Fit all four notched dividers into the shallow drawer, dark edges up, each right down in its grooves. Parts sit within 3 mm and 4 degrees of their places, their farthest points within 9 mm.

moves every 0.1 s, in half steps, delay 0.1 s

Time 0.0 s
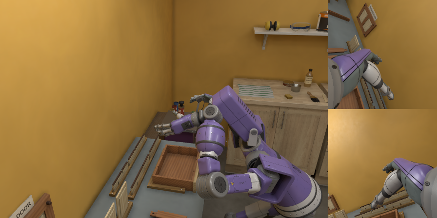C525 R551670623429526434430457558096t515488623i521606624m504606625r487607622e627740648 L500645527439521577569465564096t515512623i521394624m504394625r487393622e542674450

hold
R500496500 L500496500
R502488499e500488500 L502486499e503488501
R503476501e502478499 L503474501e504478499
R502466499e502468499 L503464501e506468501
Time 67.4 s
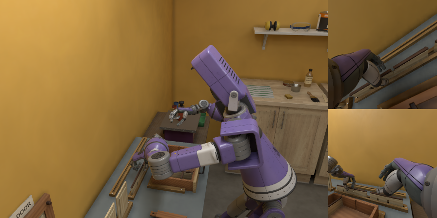C525 R515701628449561440416450520028t515525624i524568625m506568625r490540566e626700627 L465738560500600500597500477028t515475625i524432625m506432625r490460566e495672479

L500514500
hold
hold
hold
Lt501489500i498505500m497505501
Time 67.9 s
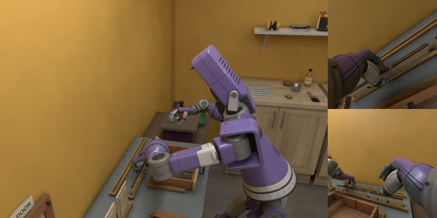C525 R515701628449561440416450520028t515525624i524568625m506568625r490540566e626700627 L465740560500600500597500477028t515475625i524432625m506432625r490460566e495674480

Lt501488500i498509498m498508499
Lt501487499i498510498m498509498
Lt501488498i499510497m500509497
Lt501491498i499509497m500509497
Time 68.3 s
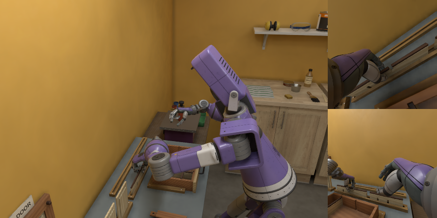C525 R515701628449561440416450520028t515525624i524568625m506568625r490540566e626700627 L465740560500600500597500477007t516463624i521441624m504440624r490460566e495674480

Lt501486496i500510496m500509496
Lt502480493i500510496m501510495
Lt502479493i500510496
Lt501478492m501510495
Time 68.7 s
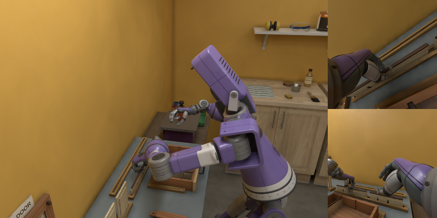C525 R515701628449561440416450520028t515525624i524568625m506568625r490540566e626700627 L465740560500600500597500477004t516462625i522444623m504443624r490460566e495674480

Lt500477491
Lt500476490
hold
L500498500
L500482500
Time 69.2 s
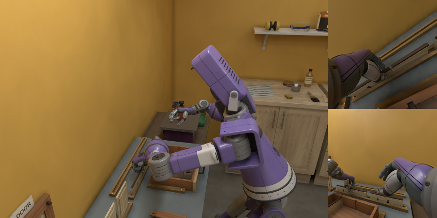C525 R515701628449561440416450520028t515525624i524568625m506568625r490540566e626700627 L465740559500600500597500477003t516462625i523443623m504443624r490460566e495674480

L498458501
L498432501
L500416500
L500428500
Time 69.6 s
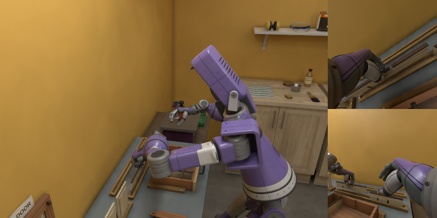C525 R515701628449561440416450520028t515525624i524568625m506568625r490540566e626700627 L465730560499600500597501477003t516462625i523443623m504443624r490460566e494670479

L500456500
L500474500
L500482500
hold
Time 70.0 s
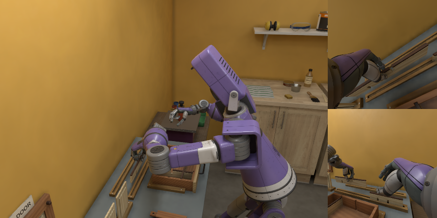C525 R515701628449561440416450520028t515525624i524568625m506568625r490540566e626700627 L465720560500600500597500477003t516462625i523443623m504443624r490460566e493664478

L500496500
hold
hold
hold
L522500507499502498500
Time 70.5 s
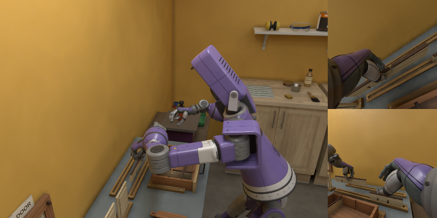C525 R515701628449561440416450520028t515525624i524568625m506568625r490540566e626700627 L465719560500600500597500477003t516462625i523443623m504443624r490460566e493663478

L544500516
L569502524499500496500
L584502529498500494500
L597502535
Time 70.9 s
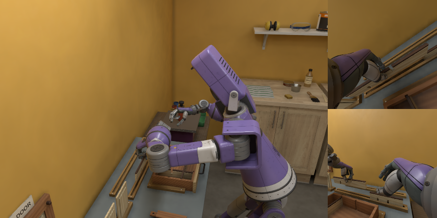C525 R515701628449561440416450520028t515525624i524568625m506568625r490540566e626700627 L473720563501600500597499476003t516462625i523443623m504443624r490460566e493664481

L598502536499500496500
L598502536498500494500
L597502535498500494500
L591502533498502494500
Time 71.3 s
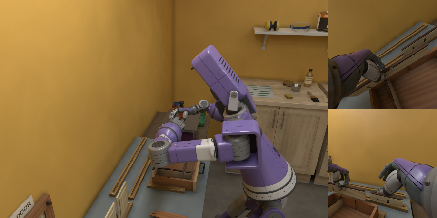C525 R515701628449561440416450520028t515525624i524568625m506568625r490540566e626700627 L495720571505600499597495476003t516462625i523443623m504443624r490460566e494666493

L581504528
L553514518
L525520510499500498500
L508516502
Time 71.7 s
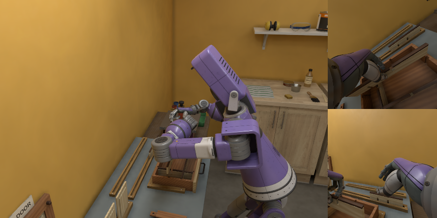C525 R515701628449561440416450520028t515525624i524568625m506568625r490540566e626700627 L511722577507600498597492475003t516462625i523443623m504443624r490460566e497669504

L503508501
hold
hold
hold
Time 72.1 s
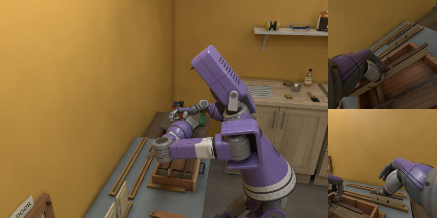C525 R515701628449561440416450520028t515525624i524568625m506568625r490540566e626700627 L512724578508600498596492475003t516462625i523443623m504443624r490460566e498670505

L498504501
L498510501501498502500
L500514500
L500514500
L500512500
